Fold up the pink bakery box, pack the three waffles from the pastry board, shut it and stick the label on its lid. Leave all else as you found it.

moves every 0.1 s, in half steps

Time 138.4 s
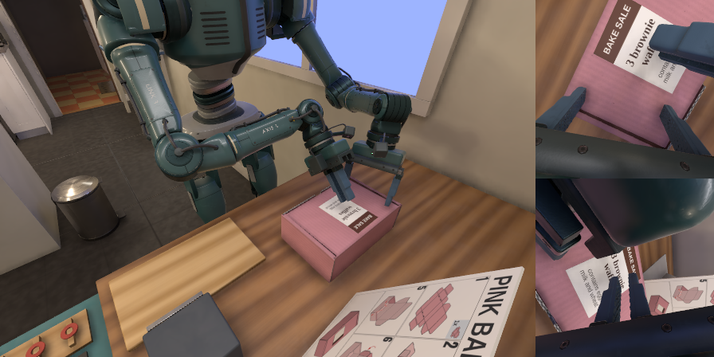C538 R543602356543571444544429445012e452569352 L555610368486596476421504561100e554573454

R549518436
R530526459
R514532482
R505524495
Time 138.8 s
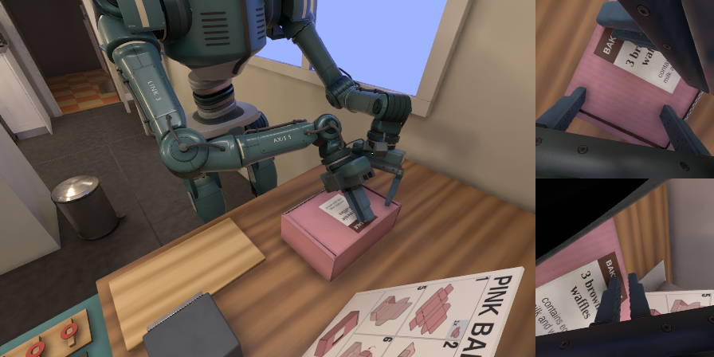C538 R550606347543571444544429444012e455567352 L555610368486596476421504561100e554573454

hold
R502512498
hold
R500512500
R494510509
R486510522
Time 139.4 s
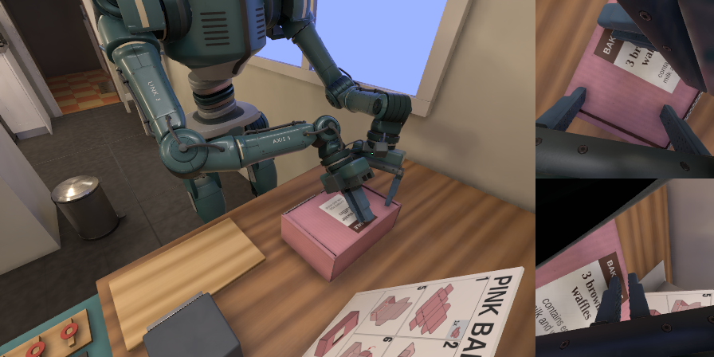C538 R550606347544570444543429445011e455568352 L555610368486596476421504561100e554573454

R477510532
R477510534
R477510532
R477510532
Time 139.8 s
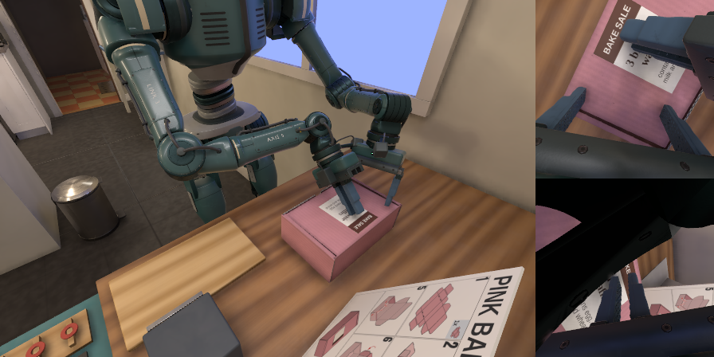C538 R546607353544570444543428445011e452570353 L555610368486596476421504561100e554573454

R476510530
R476510530
R477510532
R477508532
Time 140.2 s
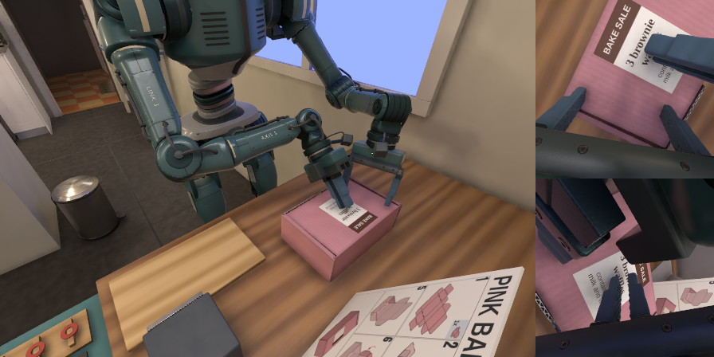C538 R541607359544570444543428445011e450572355 L555610368486596476421504561100e554573454

R477510532
R478508530
R486508520
R494508509
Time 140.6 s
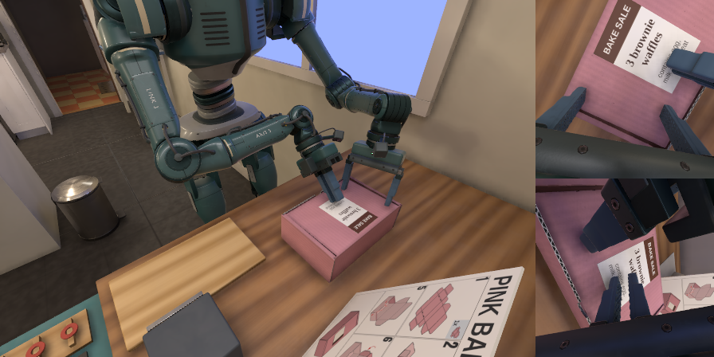C538 R537607364544570444543429445011e448574356 L555610368486596476421504561100e554573454

hold
hold
R479474504503500505540 L500492502
R457442502507500507540 L502462502502498502500
R440432486511500508540 L505440515502490500500
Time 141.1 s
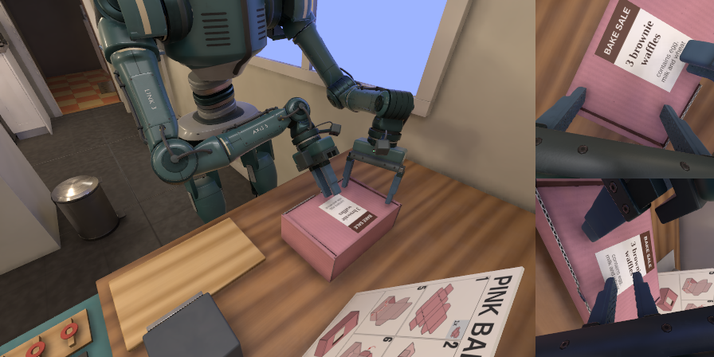C538 R533601364542573446545431443027e446573354 L555607368485596477420502560100e555573453

R425440475514500511537 L507440538506482501500
R419446468514500511500 L508448551510478502500
R423452469514502511500 L508456551510480502500e526484525
R451472480509502508500 L506474532508486502500e525482519
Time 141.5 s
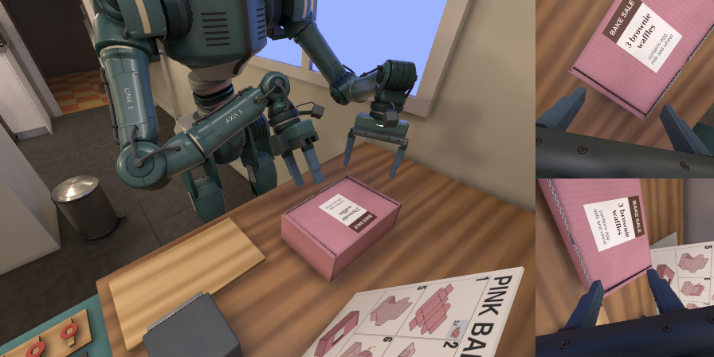C538 R516589358537581454550441436063e435570346 L556595378488597480412499548100e559571458

R483492495
L500502502
hold
hold
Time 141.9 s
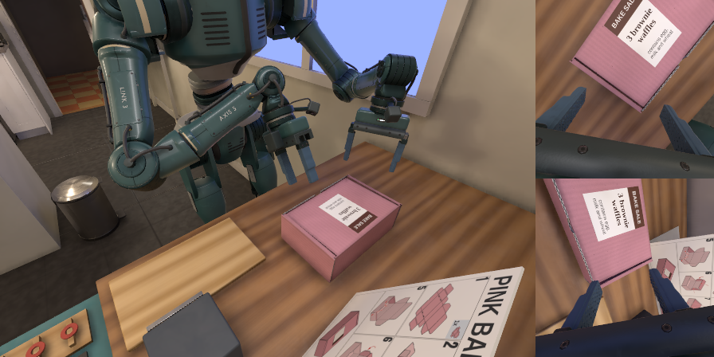C538 R514588357535582455550443436064e434569345 L557594379488598482411498546100e560569459

hold
hold
R498502502
hold
R498500500
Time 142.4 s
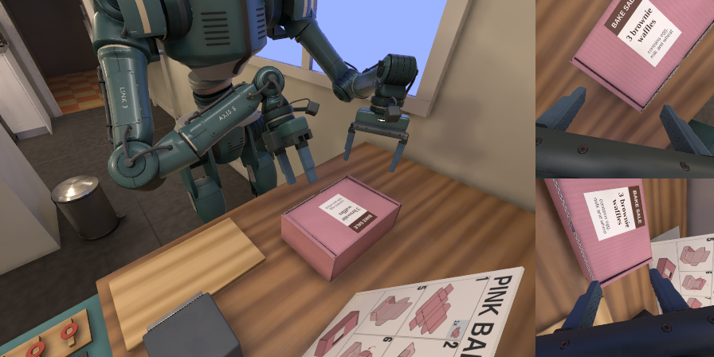C538 R514588357535582455550443436064e434569345 L557594379488598482411498546100e560569459

hold
hold
hold
hold
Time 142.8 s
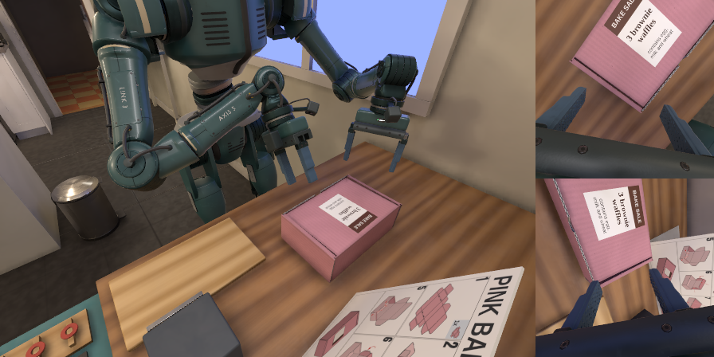C538 R514588357535582455550443436064e434569345 L557594379488598482411498546100e560569459

hold
hold
hold
hold
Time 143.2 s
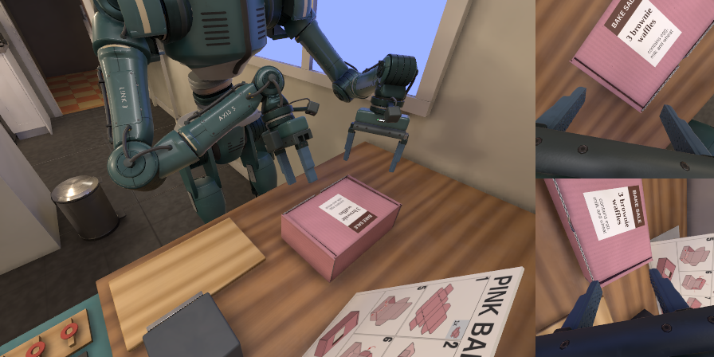C538 R514588357535582455550443436064e434569345 L557594379488598482411498546100e560569459

done
